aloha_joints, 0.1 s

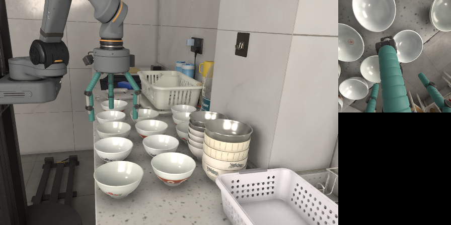R joints 51 1 17 111 -16 61 -69, 355 -378 126, 0 0 -100, 0 -100 0, 127. Torso joints 717. Camera 301 -1156 394, 27 91 -31, 96 -27 5
[0.898, 0.019, 0.300, 1.938, -0.283, 1.059, -1.202, 0.99, 0.717]

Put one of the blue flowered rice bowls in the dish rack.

[0.963, 0.032, 0.411, 1.779, -0.271, 1.189, -1.286, 0.69, 0.717]
